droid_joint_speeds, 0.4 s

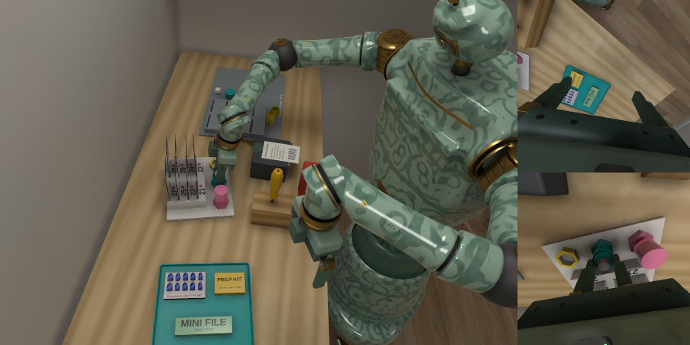R joints 85 34 -88 84 -138 92 -147, 588 -194 62, 18 -3 -98, 15 99 0, 31. L joints 116 45 -94 94 142 -119 89, 521 245 277, 0 0 -100, 0 100 0, 110. Torso joints 283. Base. Camera 788 604 955, -26 -63 -73, -95 30 8

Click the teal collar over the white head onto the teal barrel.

[0.04, 0.01, 0.00, 0.04, 0.01, 0.04, 0.00, 1.00, 0.00, 0.00, 0.00, 0.01, 0.00, 0.00, 0.00, 0.00, 0.001, 0.000, 0.000, 0.000]
